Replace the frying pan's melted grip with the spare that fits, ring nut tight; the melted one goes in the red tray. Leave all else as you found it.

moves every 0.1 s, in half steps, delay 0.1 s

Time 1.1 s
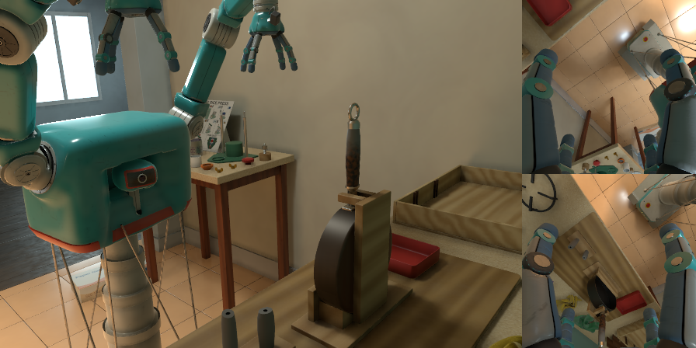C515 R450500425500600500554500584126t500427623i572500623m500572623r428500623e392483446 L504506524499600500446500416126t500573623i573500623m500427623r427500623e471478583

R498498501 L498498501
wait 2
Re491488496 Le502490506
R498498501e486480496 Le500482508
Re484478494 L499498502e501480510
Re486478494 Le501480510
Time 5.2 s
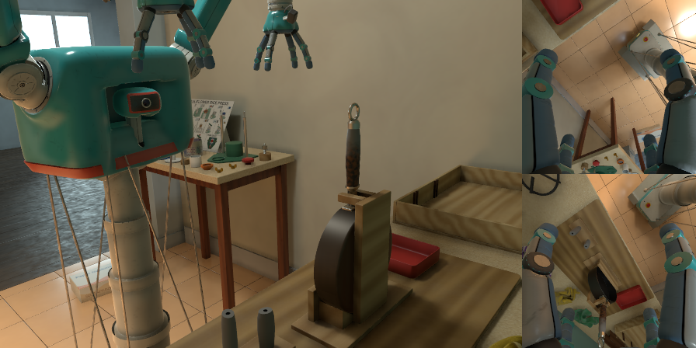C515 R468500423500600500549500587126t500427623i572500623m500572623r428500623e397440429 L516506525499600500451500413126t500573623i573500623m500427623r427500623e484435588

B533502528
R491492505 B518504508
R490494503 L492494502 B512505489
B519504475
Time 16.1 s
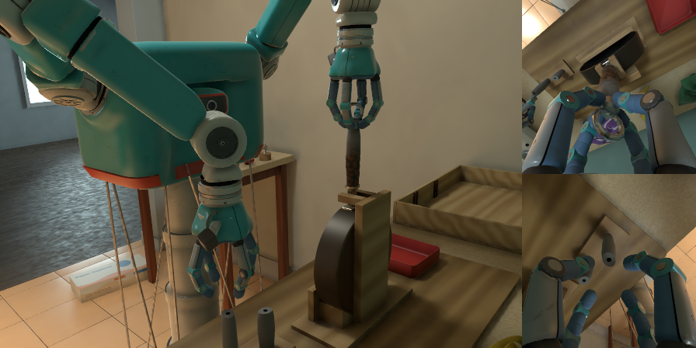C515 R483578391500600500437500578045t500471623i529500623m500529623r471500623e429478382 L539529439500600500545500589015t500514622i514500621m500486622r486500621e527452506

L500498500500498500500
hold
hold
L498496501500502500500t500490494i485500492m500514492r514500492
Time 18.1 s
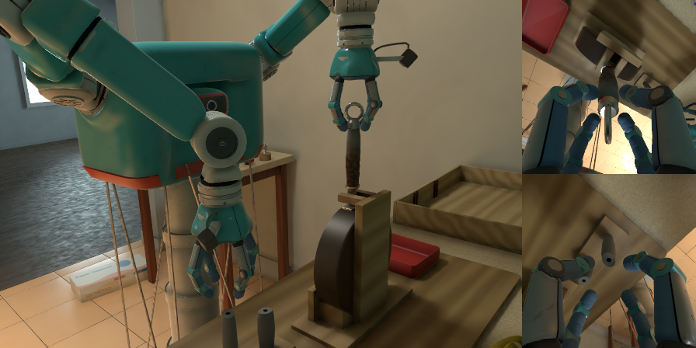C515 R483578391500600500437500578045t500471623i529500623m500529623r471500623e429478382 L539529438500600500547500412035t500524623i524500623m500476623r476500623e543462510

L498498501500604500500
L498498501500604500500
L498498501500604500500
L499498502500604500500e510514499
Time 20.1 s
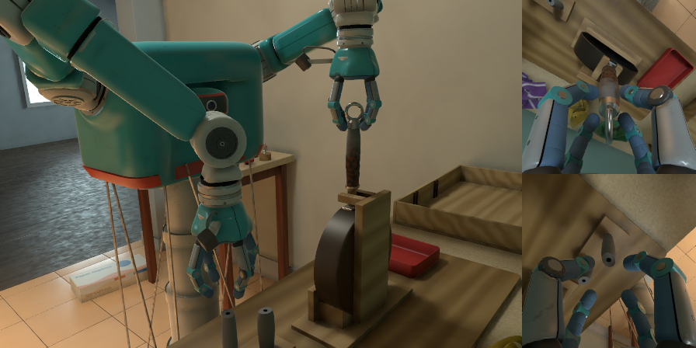C515 R483578391500600500437500578045t500471623i529500623m500529623r471500623e429478382 L539529439500600500443500582034t500523623i524500623m500476623r477500623e552476510

L498498501500492500500t500494500i493500500m500506500r506500500
L499498502500492500500t500496499i494500498m500506498r505500498
L499496502500488500500t500489494i483500491m500518491r517500491
L498496501498470501500t500489494i484500491m500517491
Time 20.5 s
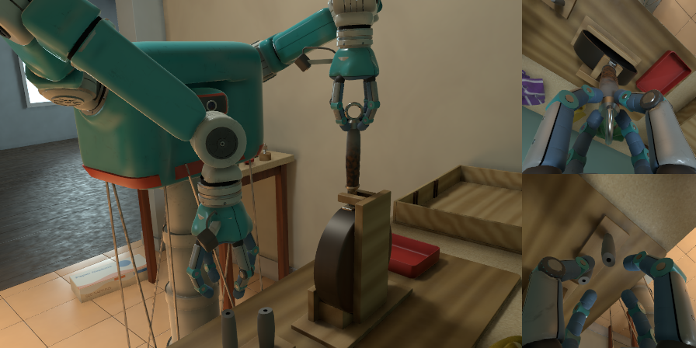C515 R483578391500600500437500578045t500471623i529500623m500529623r471500623e429478382 L539529439500600500439500579020t500516623i517500624m500483623r483500623e552476510

L498496501498450501500t500491495i487500493m500515492r513500493
L499494502500428500500t500490495i485500493m500516492r515500493
L499494502500408500500t500489494i484500492m500517491r516500492
L498494501500400500500t500488494i483500491m500518490r517500491
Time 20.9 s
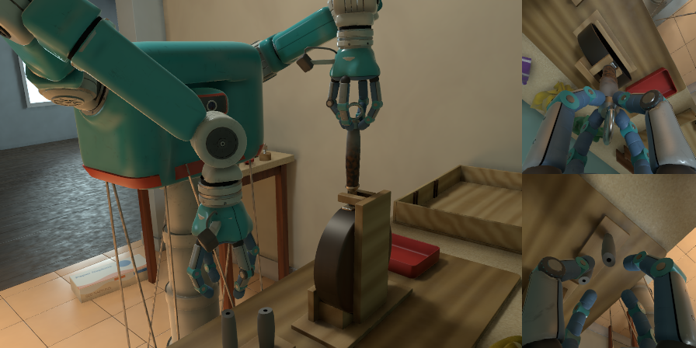C515 R483578391500600500437500578045t500471623i529500623m500529623r471500623e429478382 L539530439500600500415500552016t500515622i515500622m500485622r485500622e552475510

L499494502500400500500e490480501
L499494502498400501500
L499494502498398499500
L499496502500398500500
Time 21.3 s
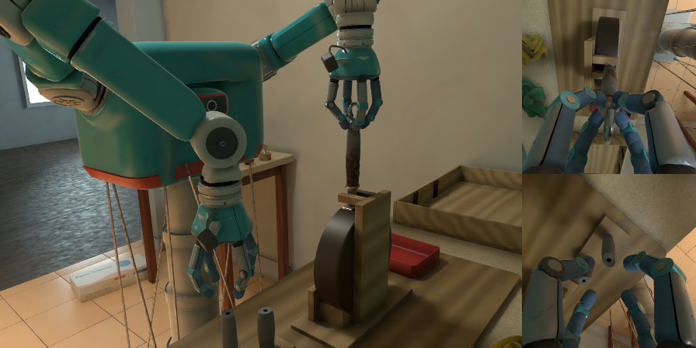C515 R483578390500600500437500578045t500471623i529500623m500529623r471500623e429478382 L539529439500600500402500479016t500514622i515500622m500485622r485500622e550472510

L498496501500400500500
L498494501500400500500t500490494i485500492m500516491r515500492e485480500
L499496502498398501500
L497496503498398501500
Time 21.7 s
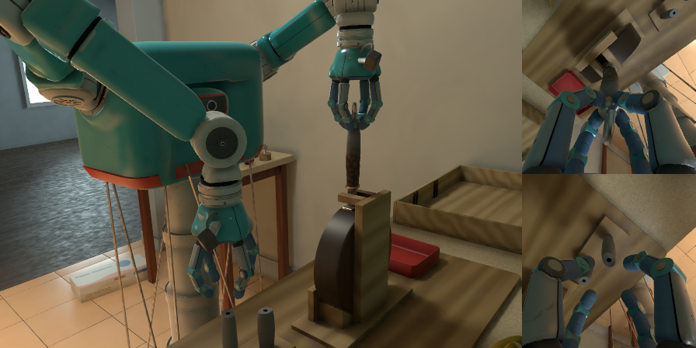C515 R483578390500600500437500578045t500471623i529500623m500529623r471500623e429478382 L540529439500600500444500417016t500514622i515500622m500485622r485500622e548468510

L499494502500398500500t500487493i482501490m500519489r518501490
L498496501500400500500t500486492i480501488m500521487r520501488
L498496501500400500500i480501488r520501488e480480497
L497494503498398501500i480501488m500522487r520501488
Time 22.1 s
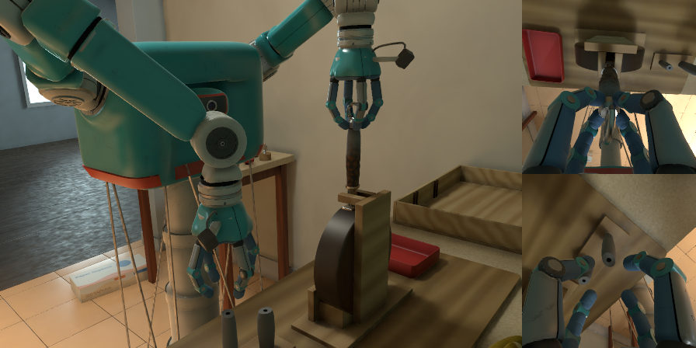C515 R483578390500600500437500578045t500471623i529500623m500529623r471500623e429478382 L540529439500600500518500402015t500514622i514500622m500485622r486500622e545465510

L498494501498398499500i480501488r520501488
L498496501500400500500i480501488r520501488
L498496501500400500500
L499494502500398500500
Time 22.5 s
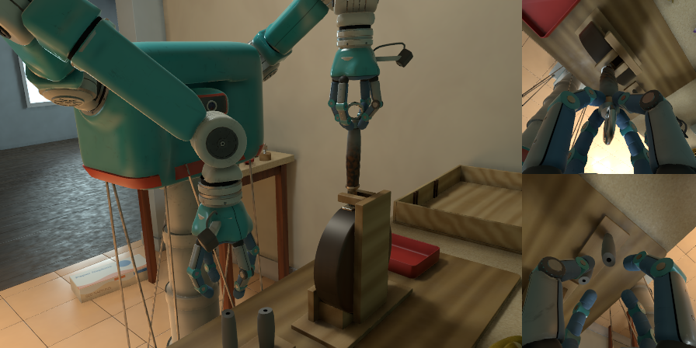C515 R483578391500600500437500578045t500471623i529500623m500529623r471500623e429478382 L539529439500600500581500441015t500514622i514500622m500486622r486500622e541460509

L499496502498400501500e472478496
L499496502498400501500
L499494502500400500500i481501489m500521488r520501489
L498496501500398500500i481501489r520501489
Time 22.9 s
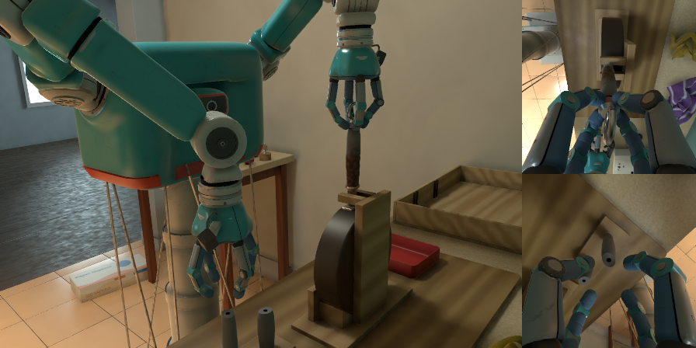C515 R483578391500600500437500578045t500471623i529500623m500529623r471500623e429478382 L539529439500600500599500514015t500514622i514500622m500486622r486500622e535456509

L500496500498398501500i481501488r520501488
L499496502498400501500i481501489r519501489
L499496502500406500500i481501489r519501489
L499496502500442500500i481501489m500520488r519501489
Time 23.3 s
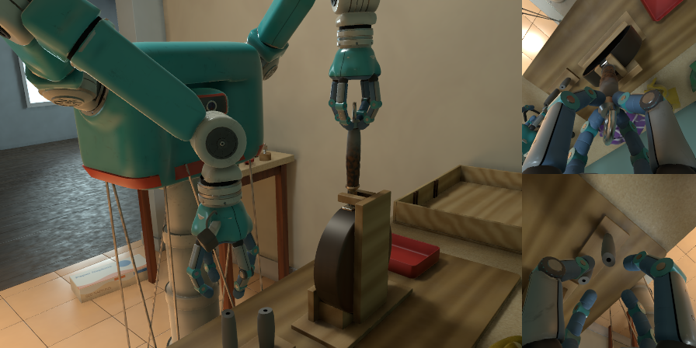C515 R483578391500600500437500578045t500471623i529500623m500529623r471500623e429478382 L539529439500600499561500579015t500514622i514500622m500486622r486500622e529453507

L498496501500480500500i481501489r519501489
Li481502489r519502489
Li481502489r519502489
Lt500490495i486501493m500516492r514501493
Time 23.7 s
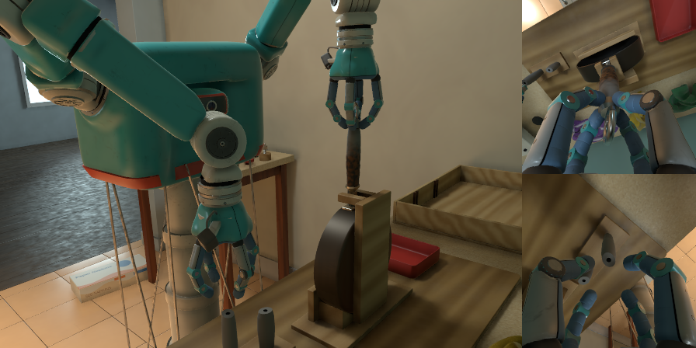C515 R483578391500600500437500578045t500471623i529500623m500529623r471500623e429478382 L539529439500600500539500592015t500514622i514500622m500486622r486500622e527453506

L498496501500504500500t500496499i495500498m500506498r505500498
L496496501500508500500t500501500i501500500m500499500r499500500
L496498501500520500500t500502500i502500500m500498500r498500500
L499498502500536500500t500503499i503500499m500497499r497500499
L499498502500562500500t500503499i504500499m500496499r497500499
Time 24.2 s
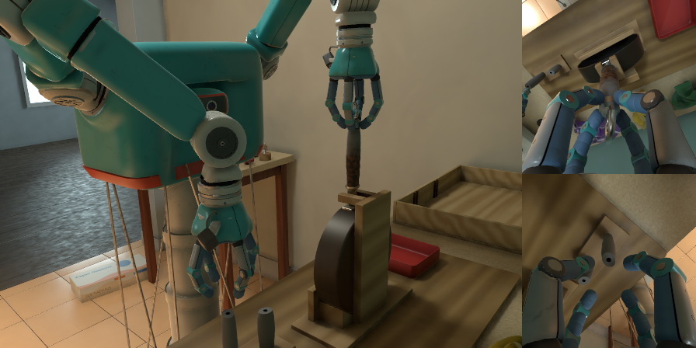C515 R483578391500600500437500578045t500471623i529500623m500529623r471500623e429478382 L539529439500600500546500589020t500517623i516500623m500484623r483500623e528453507

L499498502500588500500t500506500i507500500m500494500r494500500
L498498501501600498500i506500501m500494501
L498498501501602498500t500504501
L498498501500602500500i502500501
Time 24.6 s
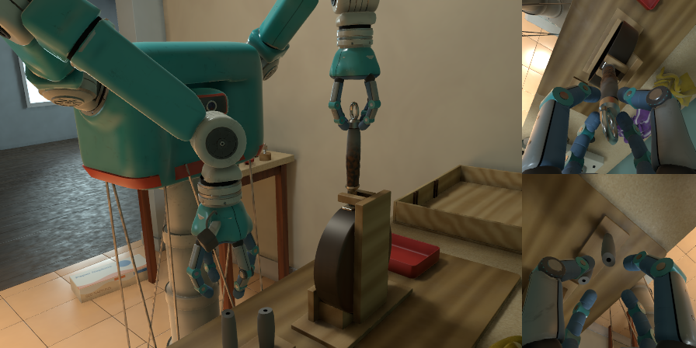C515 R483578391500600500437500578045t500471623i529500623m500529623r471500623e429478382 L539529439500600500588500547030t500522622i522500622m500479622r478500622e533455508

L499498502500602500500r499500500
L499498502502602499500e518514503
L498496501502602499500
L496496501500602500500
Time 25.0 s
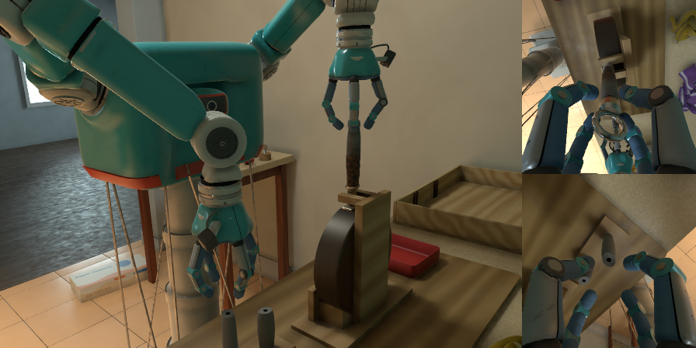C515 R483578391500600500437500578045t500471623i529500623m500529623r471500623e429478382 L539530439500600500596500471034t500524623i524500623m500477623r477500623e539459509

L499498502500602500500
L499498502500602500500
L498496501500604500500
L498496501499604498500
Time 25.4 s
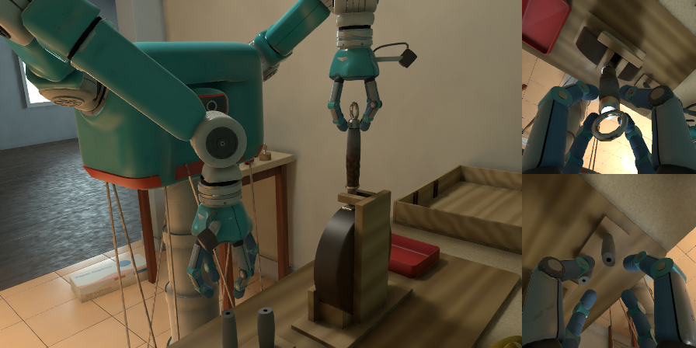C515 R483578391500600500437500578045t500471623i529500623m500529623r471500623e429478382 L539529439500600500548500412034t500524623i524500623m500476623r476500623e543463510

L499498502499602498500e513512501
L497498503502602499500
L498498501502602499500
L498498501500602500500
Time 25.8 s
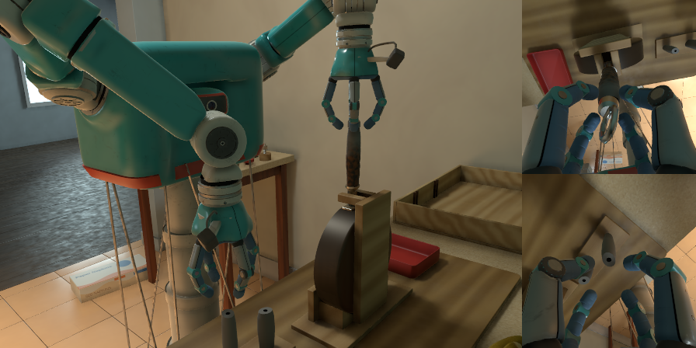C515 R483578391500600500437500578045t500471623i529500623m500529623r471500623e429478382 L539529439500600500472500404034t500524623i524500623m500476623r476500623e546466510

L499496502500602500500
L499496502500602500500
L499498502500602500500e508514500
L498498501500602500500
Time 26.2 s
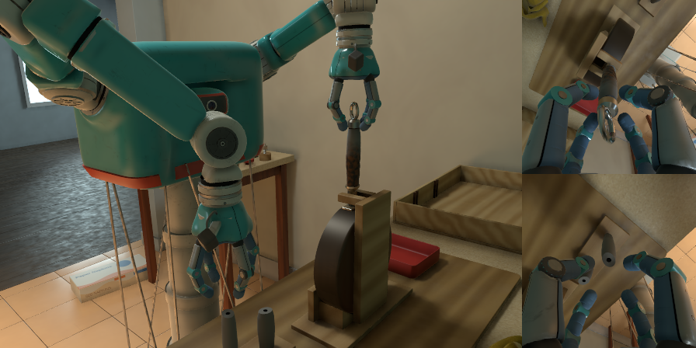C515 R483578391500600500437500578045t500471623i529500623m500529623r471500623e429478382 L539529439500600500413500451034t500524623i524500623m500476623r476500623e550471510

L498498501500604500500
L499498502499604498500
L499496502499602498500
L499496502502602499500
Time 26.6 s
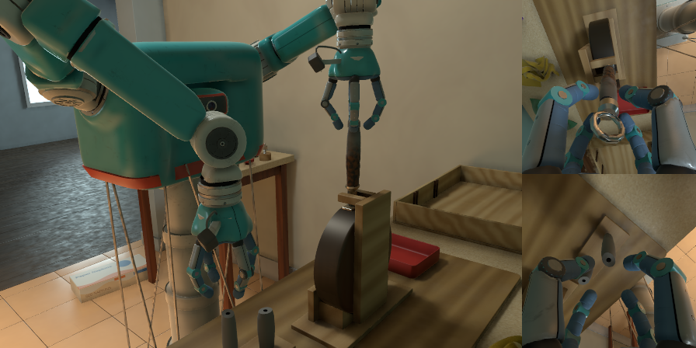C515 R483578391500600500437500578045t500471623i529500623m500529623r471500623e429478382 L539530439500600499404500527034t500524623i524500623m500476623r476500623e551474510

L496498501502596499500
L498498501500560500500e499502498
hold
hold
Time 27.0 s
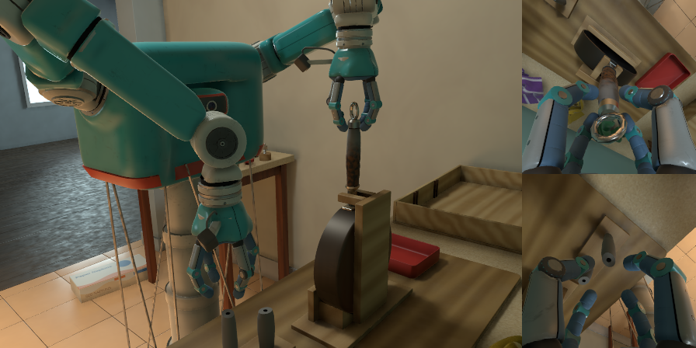C515 R483578390500600500437500578045t500471623i529500623m500529623r471500623e429478382 L539530439500600500439500579034t500524623i524500623m500476623r476500623e552477510

hold
L501494502499498498500t500496500i496500500m500504500r503500500
L501494502499496498500t500495500i495500500r509500500
L501494502500494500500t500495500m500505500r504500500
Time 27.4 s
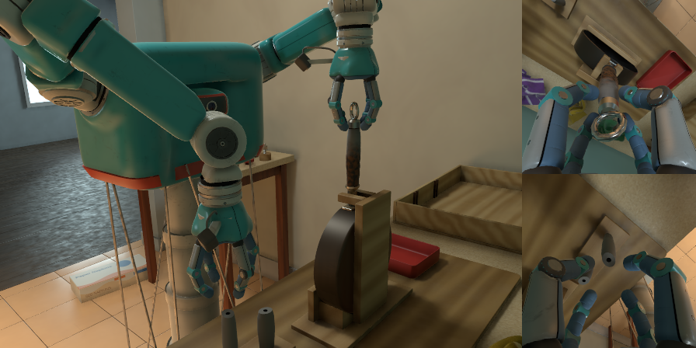C515 R483578391500600500437500578045t500471623i529500623m500529623r471500623e429478382 L539529439501600500439501579031t500522623i522500623m500478623r478500623e552476510

L500496500500494500500t500495500i495500500m500505500r504500500
L498498501500492500500t500495500i495500500m500505500r504500500
L498498501500486500500t500498499i497500499m500503499r503500499
L499496502500470500500t500490495i486500493m500514493r515500493
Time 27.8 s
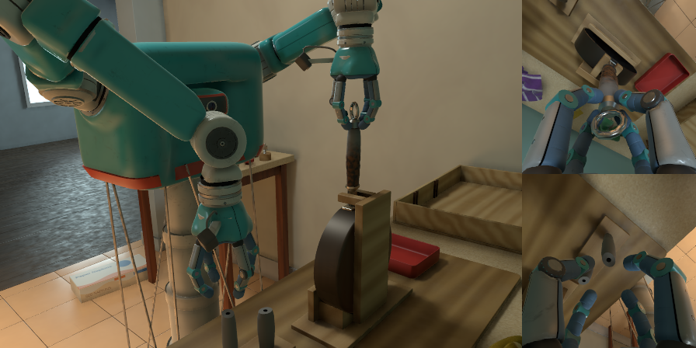C515 R483578391500600500437500578045t500471623i529500623m500529623r471500623e429478382 L540529439500600500435500576020t500516623i517500623m500483623r483500623e552476510

L499496502500450500500t500488493i482500490m500518490r518500490
L498496501500424500500t500485492i479500488m500521488r521500488
L498496501498402501500t500484491i477500486m500522486r522500486
L498496501498394501500
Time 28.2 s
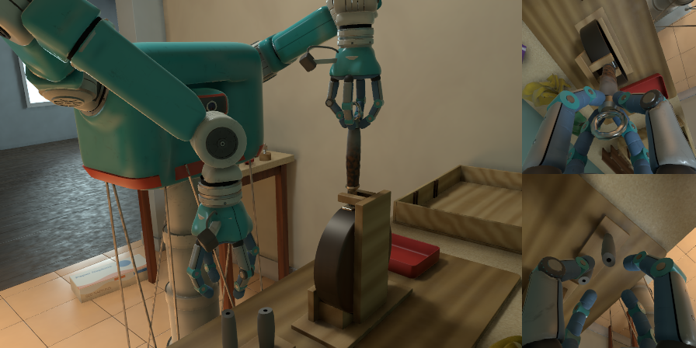C515 R483578391500600500437500578045t500471623i529500623m500529623r471500623e429478382 L540529439500600500408500538015t500514622i515500622m500486622r486500622e551475510

L498496501500392500500
L498496501500392500500t500485491m500521487e488478501
L498496501498392501500
L499496502498392501500i479500487r521500487
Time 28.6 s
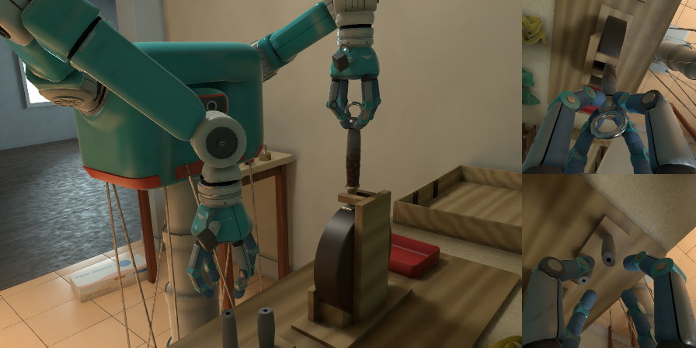C515 R483578391500600500437500578045t500471623i529500623m500529623r471500623e429478382 L540529439500600500409500459015t500514622i514500622m500486622r486500622e549471510

L499496502500392500500
L500496500500390500500
L500496500499390498500
L501496502499392498500e481476499
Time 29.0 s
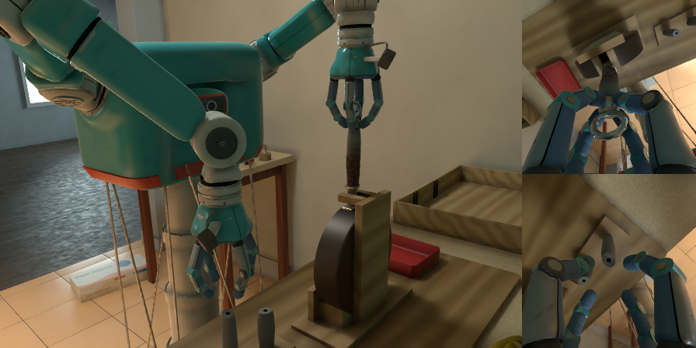C515 R483578391500600500437500578045t500471623i529500623m500529623r471500623e429478382 L539529439500600500469500405015t500514622i514500622m500486622r486500622e547468510

L500496500498392501500
L499496502498392501500
L499496502498392501500
L500496500500392500500
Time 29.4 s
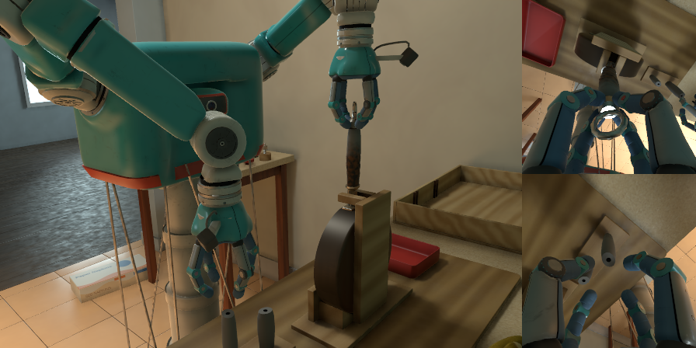C515 R483578391500600500437500578045t500471623i529500623m500529623r471500623e429478382 L540529439500600500548500412015t500514622i514500622m500486622r486500622e544463510

L498496501500392500500
L499496502500390500500
L501496502498392501500e474478495
L500496500498392501500
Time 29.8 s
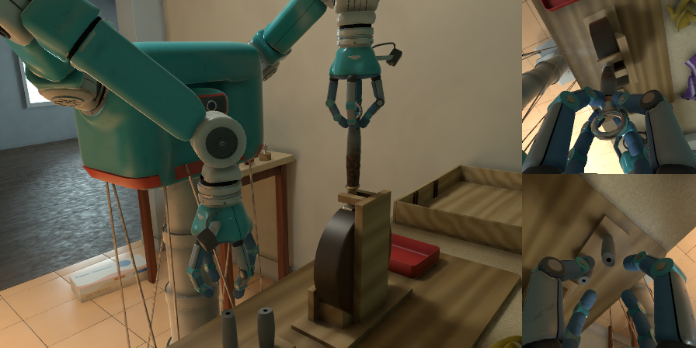C515 R483578391500600500437500578045t500471623i529500623m500529623r471500623e429478382 L540529439500600500597500476015t500514622i514500622m500486622r486500622e540459509

L498496501500392500500
L499496502500392500500
L499496502500392500500
L498496501500392500500
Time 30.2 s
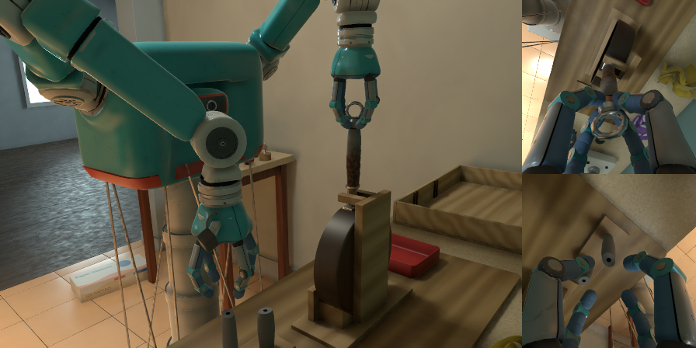C515 R483578390500600500437500578045t500471623i529500623m500529623r471500623e429478382 L540529439500600500584500555015t500514622i514500622m500486622r486500622e534455508

L498496501498398501500
L499496502498438499500i478501486r522501486
L498496501499478498500
hold
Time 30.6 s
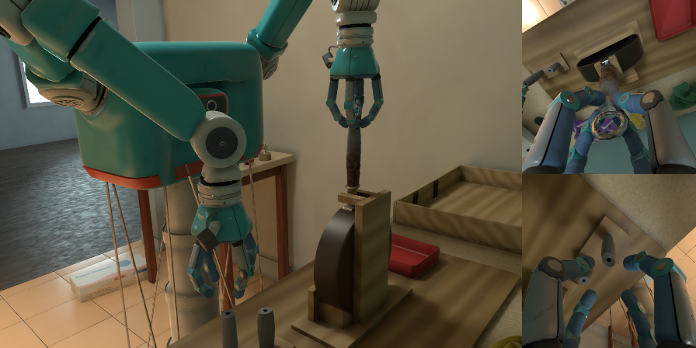C515 R483578391500600500437500578045t500471623i529500623m500529623r471500623e429478382 L540529439501600500540500592015t500514622i514500622m500486622r486500622e528453507

hold
L499496502500504500500t500488493i483501490m500517490r517501490
L499496502500510500500t500496498i494500497m500506497r506500497
L499496502500520500500t500501500i501500500m500499500r499500500
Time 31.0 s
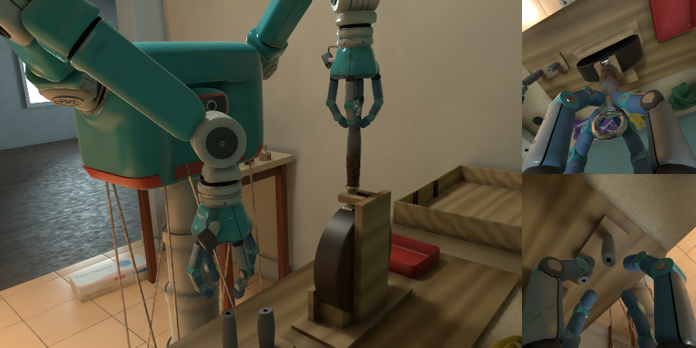C515 R483578391500600500437500578045t500471623i529500623m500529623r471500623e429478382 L540529439501600500541500591015t500514622i515500622m500486622r486500622e528453507

L499498502500536500500t500502500i502500500m500498500r498500500
L499498502502564499500t500503500i503500500m500497500r497500500
L498498501502590499500t500504500i504500500m500496500r496500500
L498498501500600500500t500506500i506500500m500494500r494500500
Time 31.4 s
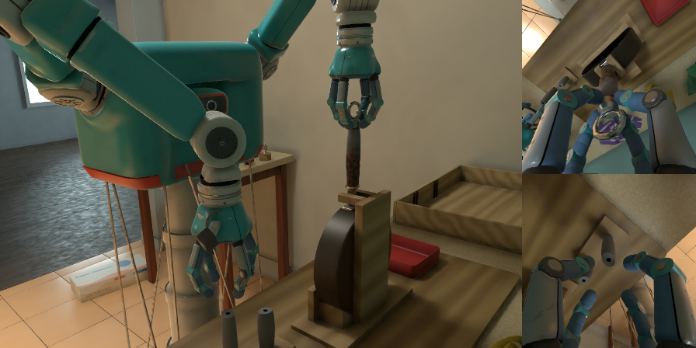C515 R483578391500600500437500578045t500471623i529500623m500529623r471500623e429478382 L540529439501600500572500570021t500517622i518500622m500483622r483500622e531454508

L499498502500602500500t500505501i505500501m500494501r494500501e522512504
L499496502502602499500t500504501i504500501r495500501
L496496501501604498500
L498498501500604500500
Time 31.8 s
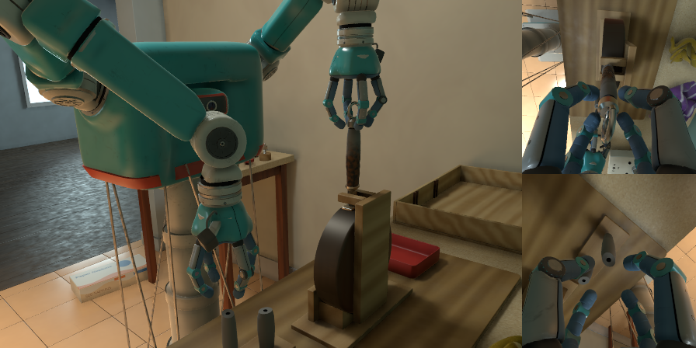C515 R483578391500600500437500578045t500471623i529500623m500529623r471500623e429478382 L539529439500600500600500499033t500523623i523500623m500477623r477500623e536457509

L499498502500602500500t500501500
L499496502500602500500m500499500
L498496501502604499500
L498498501500602500500
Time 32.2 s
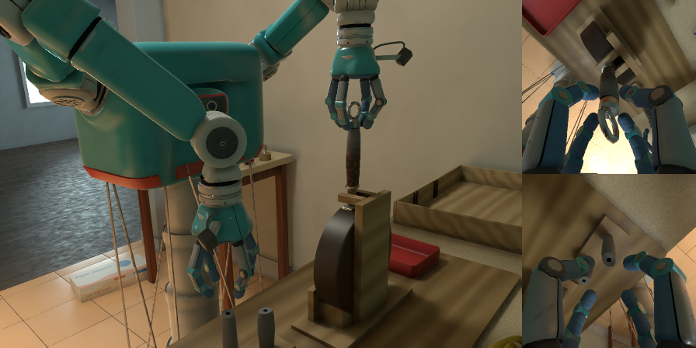C515 R483578391500600500437500578045t500471623i529500623m500529623r471500623e429478382 L539529439500600500570500429034t500524623i524500623m500476623r477500623e542461510

L499498502500602500500e515514502
L499498502499604498500
L496496501500604500500
L496498501502602499500
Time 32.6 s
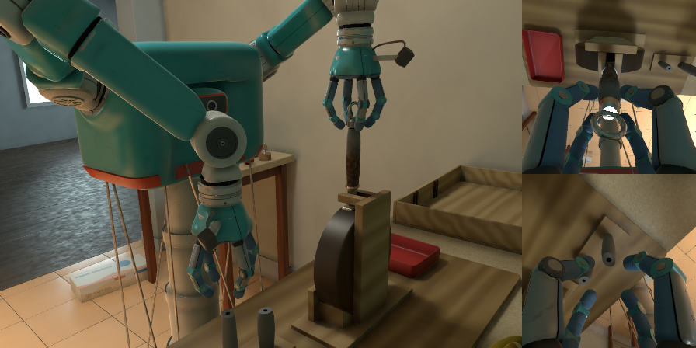C515 R483578391500600500437500578045t500471623i529500623m500529623r471500623e429478382 L539529439500600500499500400035t500524623i524500623m500476623r477500623e545465510

L501498502502602499500
L499496502500604500500
L498496501500604500500e509512502
L498498501500602500500
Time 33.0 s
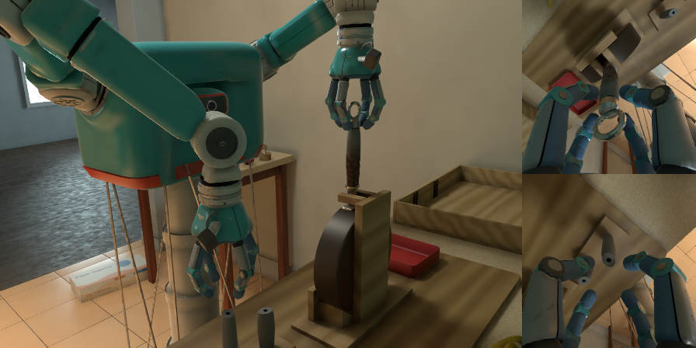C515 R483578391500600500437500578045t500471623i529500623m500529623r471500623e429478382 L540529439500600500429500430035t500524623i524500623m500476623r477500623e549469510

L498498501500602500500
L499498502499604498500
L499498502501604498500
L498496501502604499500
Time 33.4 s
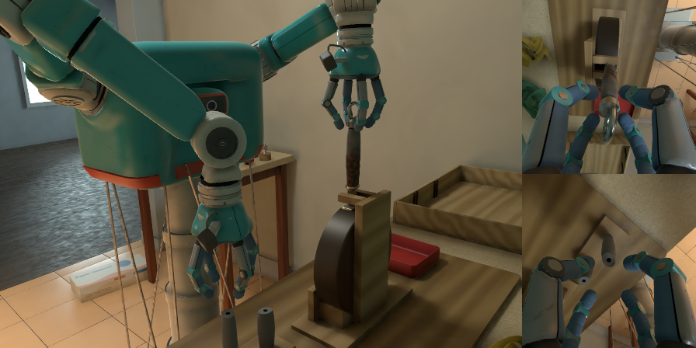C515 R483578391500600500437500578045t500471623i529500623m500529623r471500623e429478382 L540529439501600500400501501035t500524623i524500623m500476623r477500623e551473510

L496496501500602500500
L499496502500602500500e506512500
L501498502502596499500
L498498501500560500500
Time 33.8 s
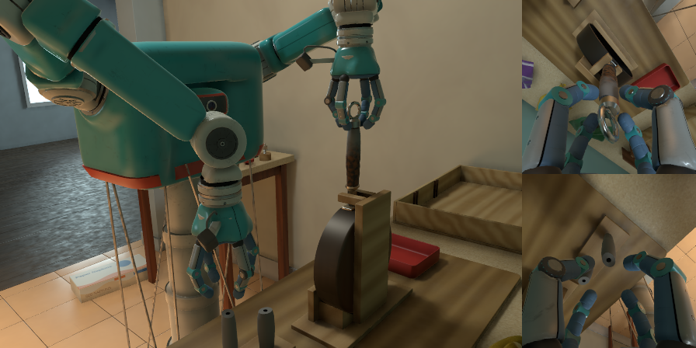C515 R483578391500600500437500578045t500471623i529500623m500529623r471500623e429478382 L540529439501600500429500571035t500524623i524500623m500476623r477500623e552476510

L496498501500522500500
hold
hold
L499496502500496500500t500496500i496500500m500504500r503500500
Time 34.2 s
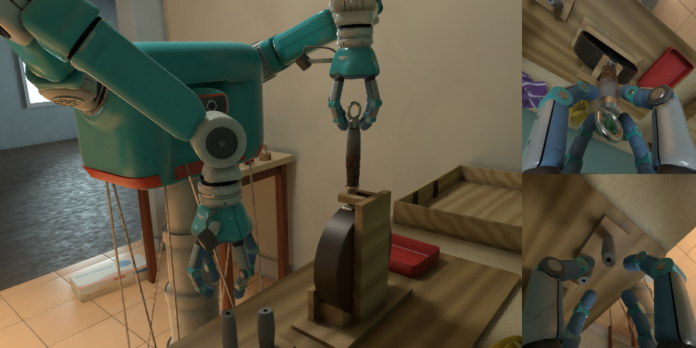C515 R483578391500600500437500578045t500471623i529500623m500529623r471500623e429478382 L539529439500600500443500582035t500524623i524500623m500476623r477500623e552477510

L501494502500494500500t500495500i495500500m500509500r504500500
L501494502500494500500t500495500i495500500m500504500r504500500
L499496502500494500500t500495500i495500500m500505500r504500500
L498498501500492500500t500495500i495500500m500504500r504500500
